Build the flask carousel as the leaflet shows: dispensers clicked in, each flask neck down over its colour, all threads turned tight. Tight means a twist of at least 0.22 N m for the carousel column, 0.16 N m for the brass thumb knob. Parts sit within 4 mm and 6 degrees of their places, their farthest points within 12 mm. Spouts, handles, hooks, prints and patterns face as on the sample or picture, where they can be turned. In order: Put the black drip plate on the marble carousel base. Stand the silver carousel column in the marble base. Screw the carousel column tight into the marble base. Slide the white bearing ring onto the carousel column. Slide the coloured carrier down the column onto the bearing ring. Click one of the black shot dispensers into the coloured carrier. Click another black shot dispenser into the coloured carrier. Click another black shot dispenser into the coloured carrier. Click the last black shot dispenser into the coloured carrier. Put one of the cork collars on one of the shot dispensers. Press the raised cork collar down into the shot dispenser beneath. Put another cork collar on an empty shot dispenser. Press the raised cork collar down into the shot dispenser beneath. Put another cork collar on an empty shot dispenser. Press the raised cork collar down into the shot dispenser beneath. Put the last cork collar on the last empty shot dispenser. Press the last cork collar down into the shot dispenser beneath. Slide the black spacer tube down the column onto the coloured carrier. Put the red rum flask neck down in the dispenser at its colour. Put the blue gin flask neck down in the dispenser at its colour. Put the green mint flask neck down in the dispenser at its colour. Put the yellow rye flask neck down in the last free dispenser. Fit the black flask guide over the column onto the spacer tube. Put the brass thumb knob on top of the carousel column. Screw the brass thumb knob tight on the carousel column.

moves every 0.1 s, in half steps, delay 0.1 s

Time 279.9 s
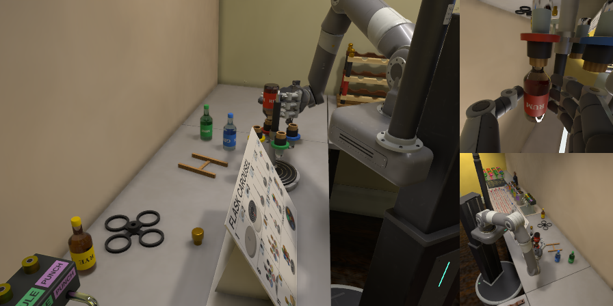C528 R538603535435486425576496435050t500462676i530536678m500536678r470536678e593520551

R511500509i500512500m500512500
R519500521
R529500534
R536500543
R532496544501502503500r500501500
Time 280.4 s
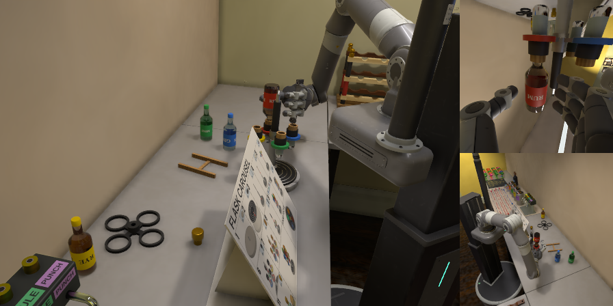C528 R545603542435486425576496435073t500451676i530547678m500548678r470547678e600523553

R521494543506504507500
R504498543519508517500
R493504543530510528500
R486510538537512535500
R486514533542516539500
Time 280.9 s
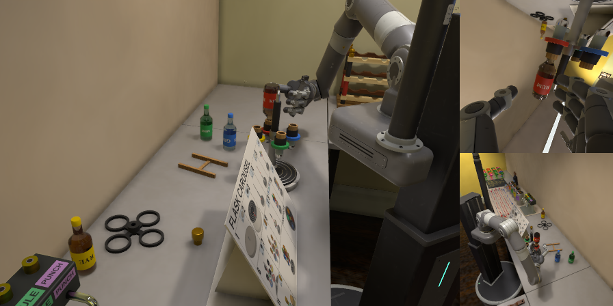C528 R546603554432488428568525432073t500451676i530547678m500548678r470547678e607527555

R484518528545516538500
R484520528545516538500
R485522526546514536500
R486524522548514535500
R485524520548514535500
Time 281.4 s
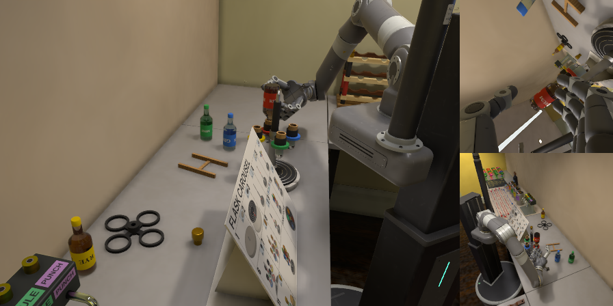C528 R541609562426493433541574447073t500451676i530547678m500548678r470547678e614532557

R483526519548514535500
R485528520549512533500
R485528520551512534500
R484528517552512532500
R485528515550510532500
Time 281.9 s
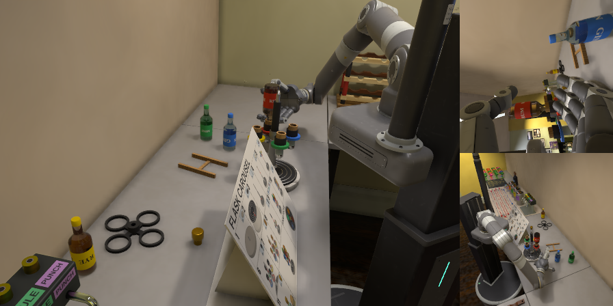C528 R537617567420497439506599488073t500451676i530547678m500548678r470547678e621539558

R487530516550510530500
R485532515552510530500
R486530514552510530500
R486530514553508529500
R486530514554508527500
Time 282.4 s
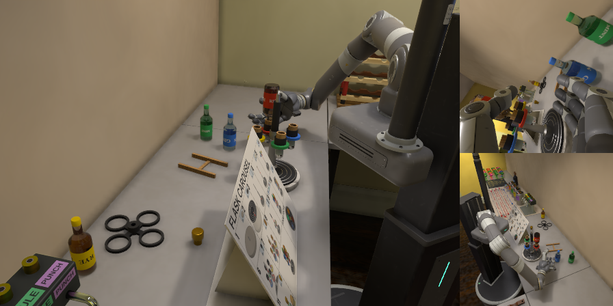C528 R532626572416502446477590538073t500451676i530547678m500548678r470547678e627548559

R486532512554508527500
R486532512554506527500
R486532512556506526500
R485532511557506524500
R485532509555506523500
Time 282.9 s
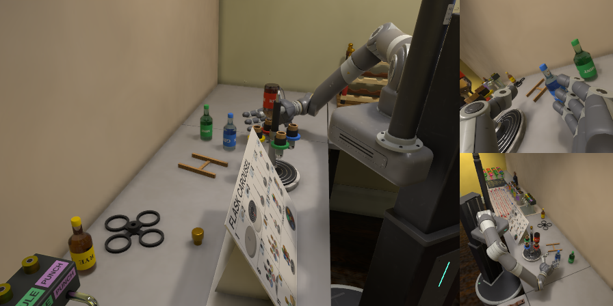C528 R528634575412506452463554575073t500451676i530547678m500548678r470547678e632555558

R485534509555504523500
R484536508552504520500
R481540509545502517500
R479542509534502512500
R481536505517502505500
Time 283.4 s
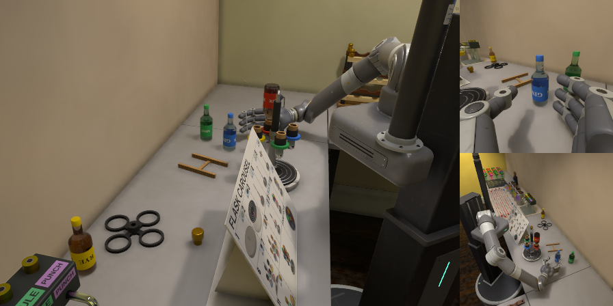C528 R523646578409510459459502591073t500451676i530547678m500548678r470547678e634569556

R484522502
R492510499
hold
hold
R500500500
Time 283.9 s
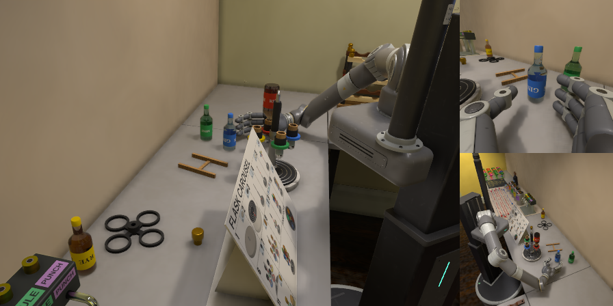C528 R521649578409510460460500591073t500451676i530547678m500548678r470547678e633571556

R498500499
R491500496
R479502493
R464504487502500501500
R455504483
R458504482
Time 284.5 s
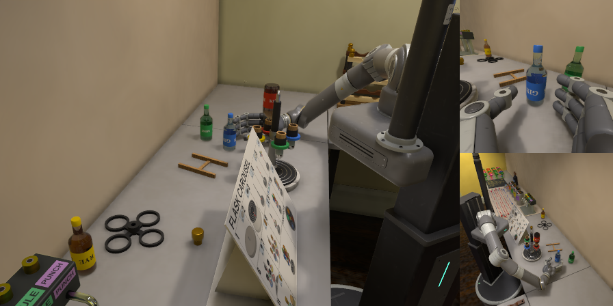C528 R516649576409510460460500591073t500451676i530547678m500548678r470547678e630572557

R467504486
R474504489
R480502492
hold
hold
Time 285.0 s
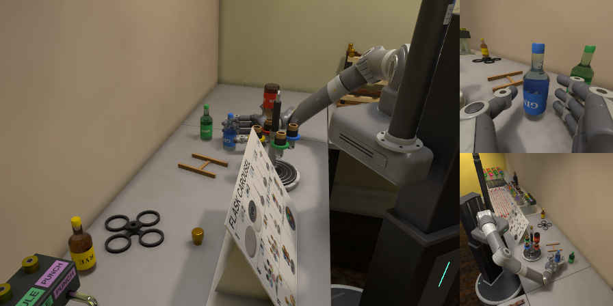C528 R507650573409510460459500591073t500451676i530547678m500548678r470547678e626574557

Rt500501500i500499500m500499500r500499500
Rt500509500i500491500m500491500r500491500
Rt500512500i500488500m500488500r500488500
Rt500512500i500488500m500488500r500488500
Rt500512500i500488500m500487500r500488500
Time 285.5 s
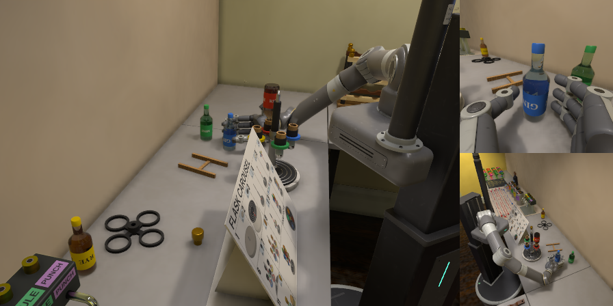C528 R507650573409510460460500591057t500459676i530539678m500539679r470538678e626574557

Rt500512500i500488500m500487500r500488500
Rt500499500i500488500m500487500r500492500
Rt500509497i500497498m500496498r500496498
R498500499500498500500t500527491i500490496m500489496r500489496
Rt500544482i500484494m500483493r500483494
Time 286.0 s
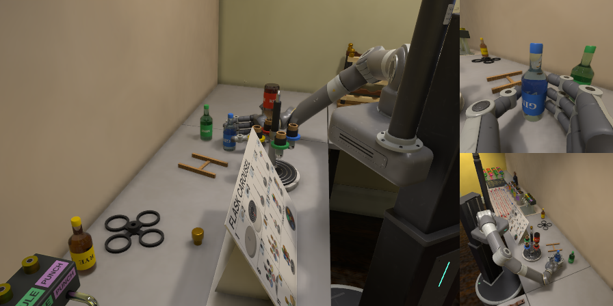C528 R507650573409510460459500591044t500462676i530530678m500530679r470530678e625574557

R500500500t500546479i500479493m500479492r500479493
R500498500i500477493m500476492r500477493
R500486500r500476492
R502472501
R508454506498500499500i500477492
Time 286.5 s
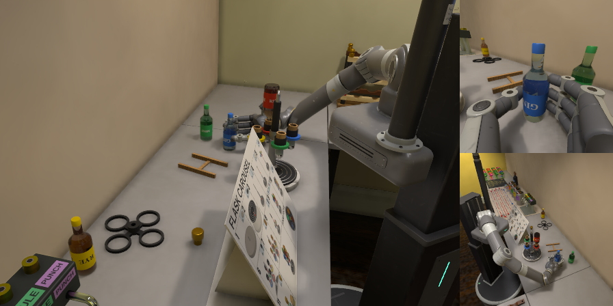C528 R507649573409511459459500591042t500465675i530531678m500531678r470531678e626572557

R517442511494500498500
R539438527483502493500
R560442538470504490500
R574450542456504486500
R573458537445504481500
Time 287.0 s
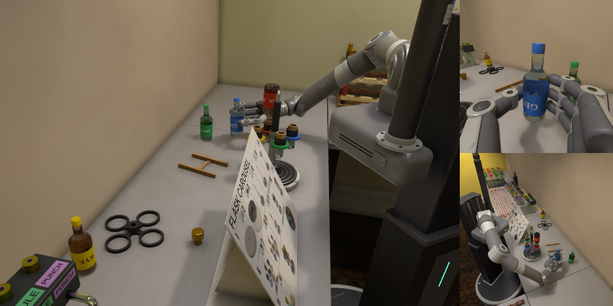C528 R515635578409510460461514591042t500465675i530531678m500531678r470531678e632560558

R572460534441504480500
R571460527441504480500
R571460521439504479500
R572456515439502479500
R571452506441502480500
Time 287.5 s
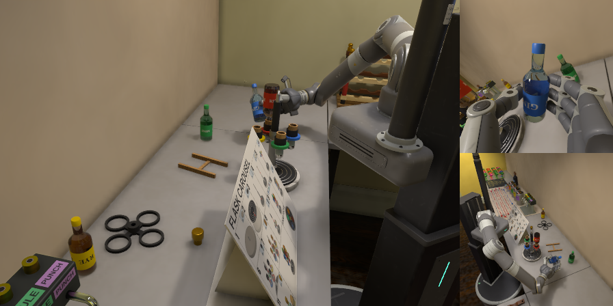C528 R536624587409506460474566570042t500465675i530531678m500531678r470531678e636548557

R569448496441502480500
R563444485439500479500
R556442474439500479500
R548440464441500480500
R541440454441498480500
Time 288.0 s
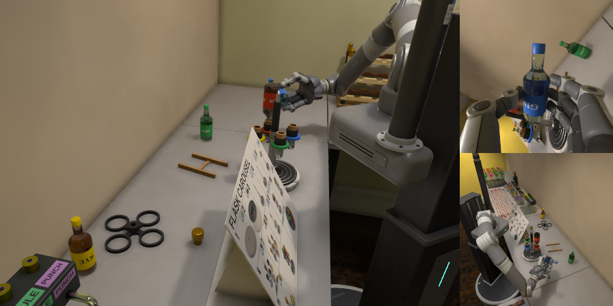C528 R554609585408502460493597522042t500466675i530531678m500531678r470531678e641532553

R532442444441498480500
R524444438441498480500
R515446433441496480500
R510448430441496480500
R504452428439496479500
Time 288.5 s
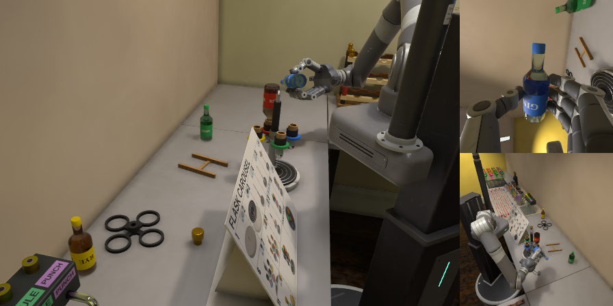C528 R563592567408498460515591460042t500466675i530531678m500531678r470531678e638507544

R501454425439494479500
R496458420441494480500
R493464419441494480500
R489468417441492480500
R487474417441492480500
